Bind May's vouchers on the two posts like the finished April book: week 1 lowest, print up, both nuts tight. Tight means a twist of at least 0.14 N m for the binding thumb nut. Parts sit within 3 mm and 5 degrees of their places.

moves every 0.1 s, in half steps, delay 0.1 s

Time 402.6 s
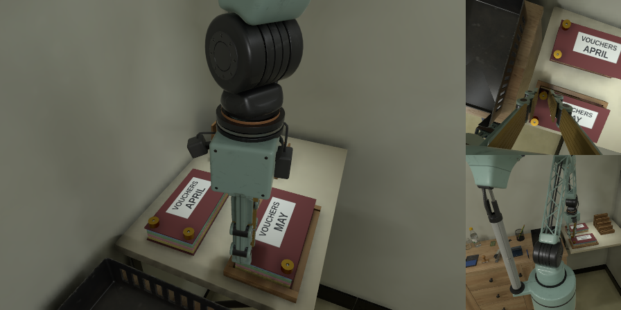C535 R506608339500600500514500599028e530412309

R500500500500420500500
R501500498500420500500
R501500498500418500500
R500500500500418500500
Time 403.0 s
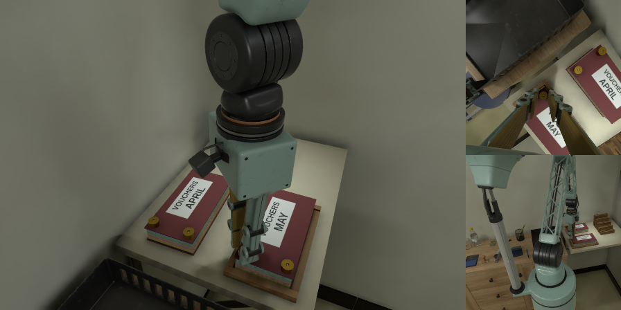C535 R506608338500600500455500589028e530412309

R500500500500418500500
R500500500500418500500
R500500500500418500500
R500500500500434500484
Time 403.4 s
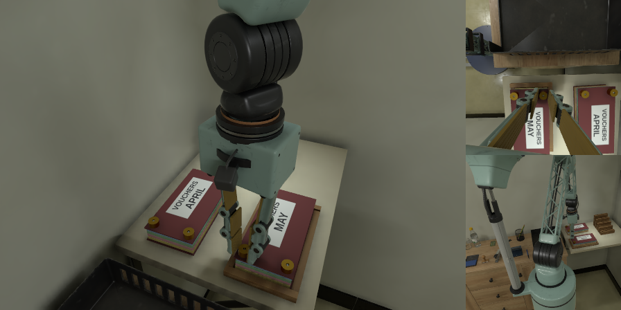C535 R506608338500600500411500546028e530412309

R500500500500466500500
hold
hold
hold
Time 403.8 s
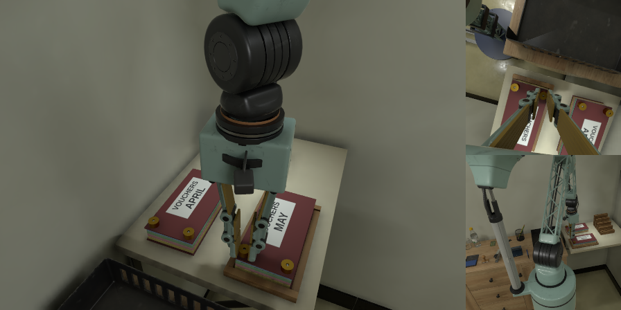C535 R506608338500600500403500525020e530412309

hold
R500500500500500500490
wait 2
R500500500500534500500
R500500500500570500500
R500500500500582500500
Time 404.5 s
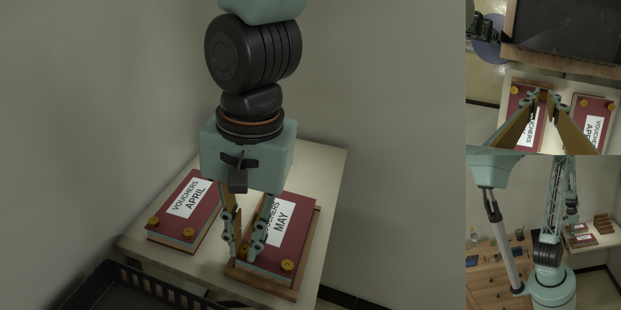C535 R506608338500600500409500541019e530412309

R500500500500582500500
R500500500500582500500
R500500500500582500500
R500500500500580500500
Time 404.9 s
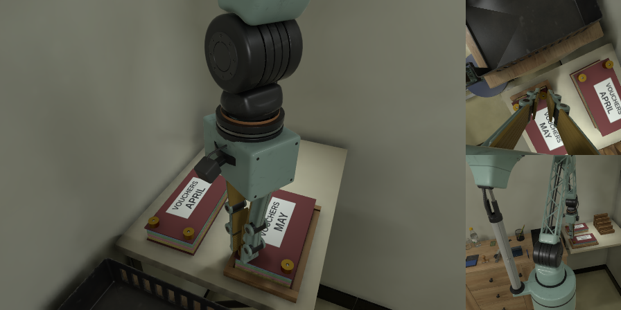C535 R506608339500600500443500582019e530412309

R500500500500580500500
R500500500500582500500
R500500500500582500500
R500500500500582500500
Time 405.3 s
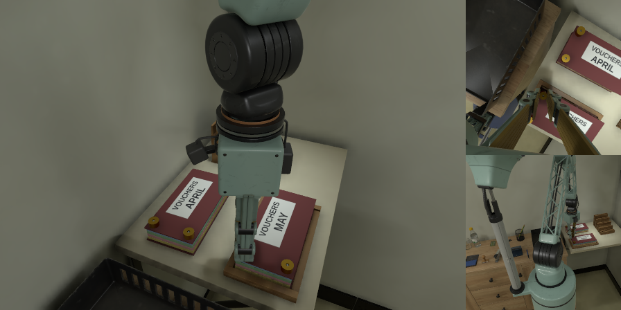C535 R506608339500600500509500600019e530412309

R500500500500582500500
R500500500500582500500
R500500500500582500500
R500500500500580500500
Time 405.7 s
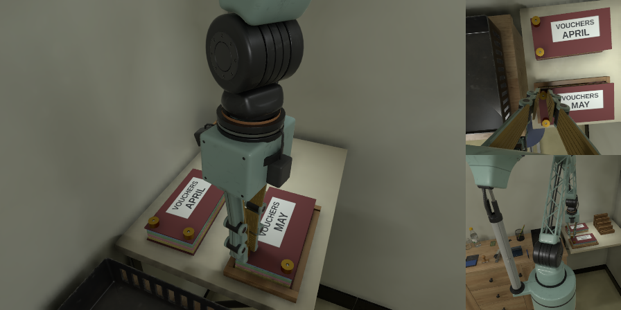C535 R506609339500600500565500576019e530412309

R500500500500580500500
R500500500500582500500
R500500500500582500500
R500500500500582500500
